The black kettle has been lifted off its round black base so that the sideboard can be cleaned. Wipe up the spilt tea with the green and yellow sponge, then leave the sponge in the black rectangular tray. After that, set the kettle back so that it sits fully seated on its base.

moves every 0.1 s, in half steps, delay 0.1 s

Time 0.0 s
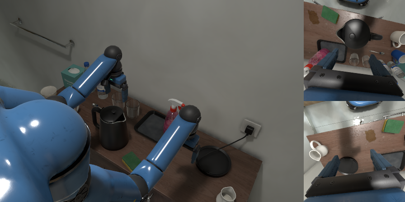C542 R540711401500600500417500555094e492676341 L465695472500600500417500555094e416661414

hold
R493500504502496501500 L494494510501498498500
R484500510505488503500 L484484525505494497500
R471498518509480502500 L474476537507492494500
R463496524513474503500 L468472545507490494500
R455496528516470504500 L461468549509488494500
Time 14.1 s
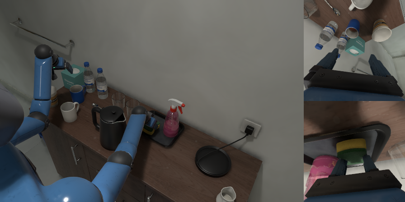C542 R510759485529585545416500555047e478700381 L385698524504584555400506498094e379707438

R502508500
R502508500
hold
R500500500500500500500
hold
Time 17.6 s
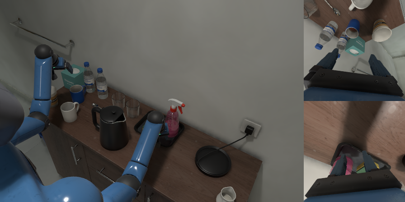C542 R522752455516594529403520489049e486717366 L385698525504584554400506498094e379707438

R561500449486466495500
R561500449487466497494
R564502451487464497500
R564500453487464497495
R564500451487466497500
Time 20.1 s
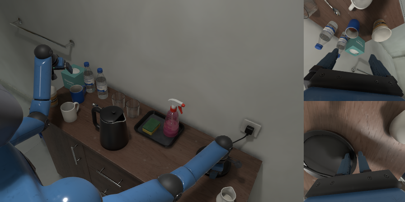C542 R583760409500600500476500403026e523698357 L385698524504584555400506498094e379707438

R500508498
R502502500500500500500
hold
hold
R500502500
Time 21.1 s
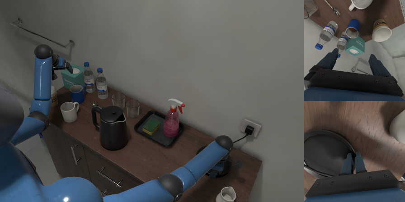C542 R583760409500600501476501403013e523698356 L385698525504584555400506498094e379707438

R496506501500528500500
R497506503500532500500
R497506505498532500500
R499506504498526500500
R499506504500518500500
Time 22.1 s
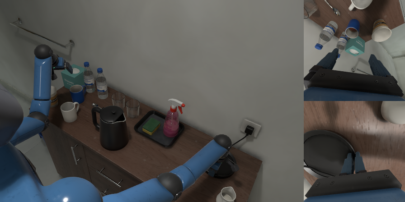C542 R583760411501600500445501416011e523698357 L385698524504584555400506498094e379707438

hold
hold
R500498500
hold
hold
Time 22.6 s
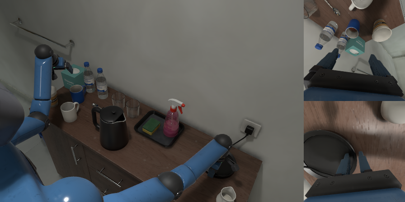C542 R583760411500600500445500417028e523697358 L385698525504584555400506498094e379707438

hold
R500494500 L500496500
R500484500e498488499 L500484500e500484500
R500468500e498472499 L500468498e500468500
R500454498e498464499 L500454498e500458502
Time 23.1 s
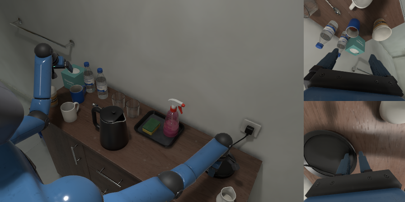C542 R583758411500600500445500417028e523696358 L385697525504584554400506498094e379705438

R498452499e498464499 L498452499e500456502
R498458499e500462498 L500458498e500460500
R500460500e500460500 L500462500e500462498
R500460500e500462500 L500462500e500462500
R500462500e500462500 L500462500e500462500
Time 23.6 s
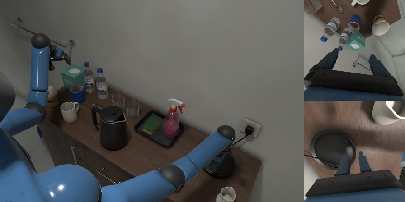C542 R583746411500600500445500417028e523685358 L385684525504584555400506498094e379694438

R500464500e500462500 L500462498e500462498
R500468500e500462500 L500468498e499466496
R500478500e500466500 L500480498e500474494
Re500482498 L500492500
hold
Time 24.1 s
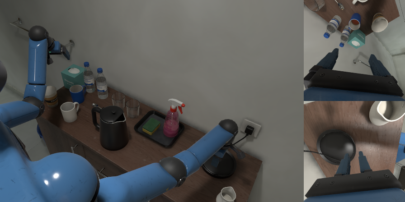C542 R583737411500600500445500417028e523675358 L385676524504584554400506498094e379685438

hold
hold
hold
R479490507503500497500
R455482520507500496500
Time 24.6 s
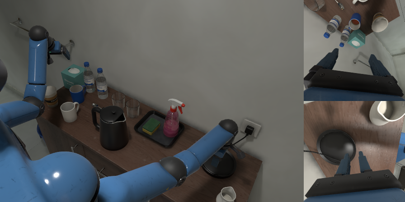C542 R582737411500600500445500417028e523675358 L385676525504584554400506498094e379684438

R431476530507498496500
R417468538509498496500
R407466542511498493500 L498500500
R404464543511498493504
R403464541511498495500
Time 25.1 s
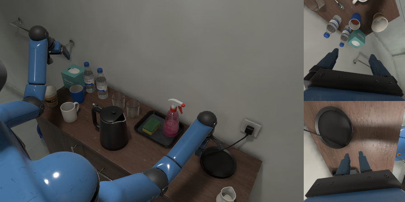C542 R562729421506599509446511416028e509690356 L385676525504584554400506498094e379684438

R405464540511498495507
R407466542511498495500
R406464542511498493503
R406464542511498493500
R405464540511498495503
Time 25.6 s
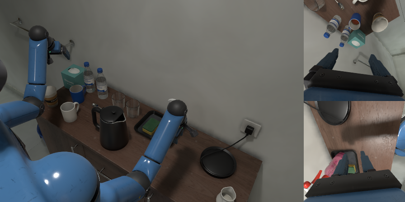C542 R538720431512597519448522417038e495698358 L385676525504584554400506498094e379684438

R405466540511498495500
R405466540511498493503
R405466539509498494500
R405468539507498496503
R404468537507498496500
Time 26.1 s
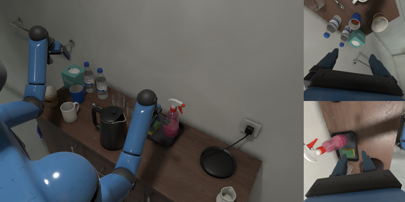C542 R512711443517594529452534419044e481699362 L385676525504584555400506498094e379684438

R402470535507500494503
R402474535505500495500
R399476534
R399480534499500496500
R399486532
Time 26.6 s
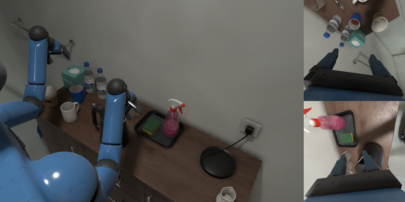C542 R482703454521592533454540421050e468696368 L385676525504584555400506498094e379684438

R397490532497500497500
R399494534495500497500
R399500534496500499500
R400506536494502500500
R404512537493502498500
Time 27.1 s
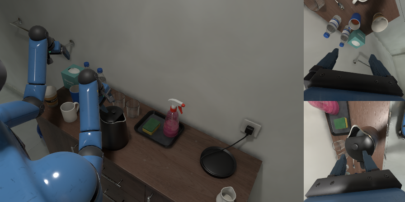C542 R454702463524592529454538419050e453687376 L385676525504584555400506498094e379684438

R414516534494500500500
R438522526496500499500
R465522517498500500500
R485514508
hold
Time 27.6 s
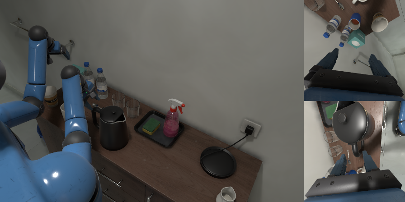C542 R436707471526593524454534418050e442674382 L385676525504584554400506498094e379684438

R502500500500500500500
hold
hold
R505514505
R510534508
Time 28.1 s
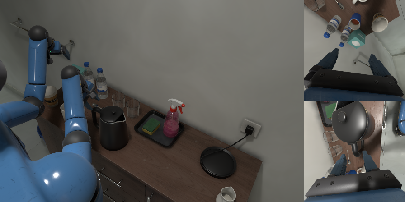C542 R436707471526593524454534418050e442674382 L385676525504584554400506498094e379684438

R515552511500502500500
R517564512500502500493
R520564514
R520560514500500502488
R515548511
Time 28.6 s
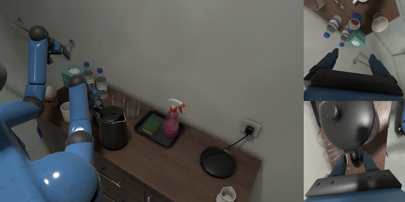C542 R441722474526594524453534418050e444674383 L385676525504584555400506498094e379684438

R512538507502500500495
R514528505
R513520501
hold
R506504499
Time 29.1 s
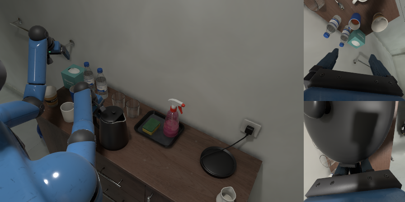C542 R444732476526593525453534419034e446673384 L385676525504584555400506498094e379684438

hold
R505500497498500500466 L501498498
R505500497
hold
L502498500
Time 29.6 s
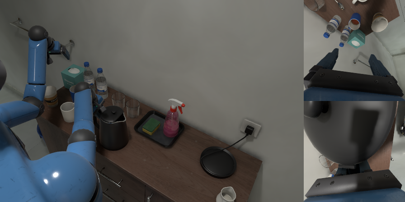C542 R444732476525594524453534419029e446673384 L385676525504584554400506498094e379684438

hold
R506500499500498498500
hold
hold
R506490499
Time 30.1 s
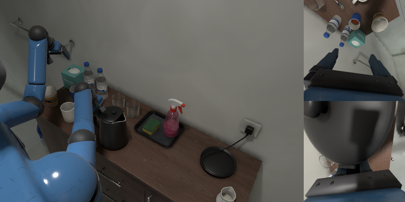C542 R444732476525594524452534419028e446673384 L385676525504584554400506498094e379684438

R506480499
R506466499
R504456499
R499450496 L499496494
R495458495
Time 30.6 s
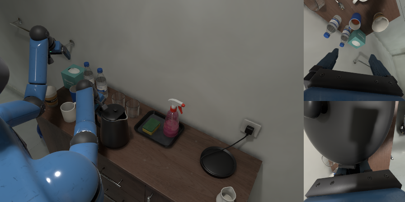C542 R446729476524594525452533419028e447675383 L385676525504584554400506498094e379684438

R497474495
hold
hold
R501488498497500495500 L501498498
R499488496496500493500
